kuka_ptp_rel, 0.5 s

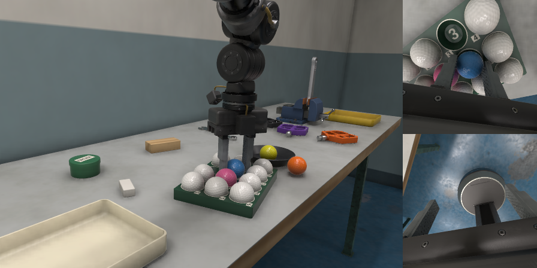R joints 123 -5 -106 95 -68 31 -169, 455 39 228, 0 0 -100, 0 -100 0, 110. L joints 98 39 -116 79 -71 10 145, 584 382 39, 0 0 -100, 25 -97 0, 41. Torso joints 660. Camera -5 511 258, 96 -9 -25, -9 -100 3

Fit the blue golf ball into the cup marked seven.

R: PTP_REL {A1 -0.10, A2 -0.04, A3 -0.07, A4 -0.05, A5 0.04, A6 -0.07, A7 -0.03}
L: PTP_REL {A1 -0.89, A2 -0.28, A3 0.03, A4 -0.77, A5 0.51, A6 -0.24, A7 -0.33}
L: GRIP(56.1)
